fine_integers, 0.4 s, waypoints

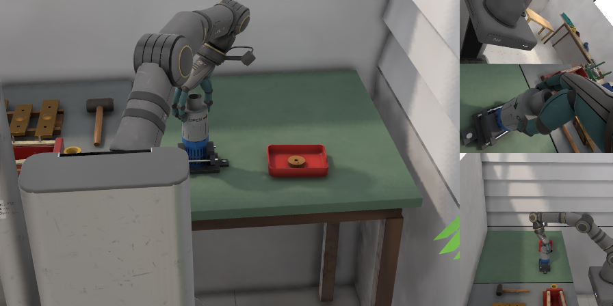R 461 -134 137, 0 0 -100, -49 87 0, 48, tips 12 9 105, 20 69 105, 5 70 105. Base. Camera -970 -88 935, 84 -7 -53, -9 -100 -1
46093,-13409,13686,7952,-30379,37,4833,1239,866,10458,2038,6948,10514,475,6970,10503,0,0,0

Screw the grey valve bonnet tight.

46138,-13285,13656,-5046,-30982,54,3366,1508,4052,9709,1845,5152,10209,448,5215,10112,-13,-3,-3
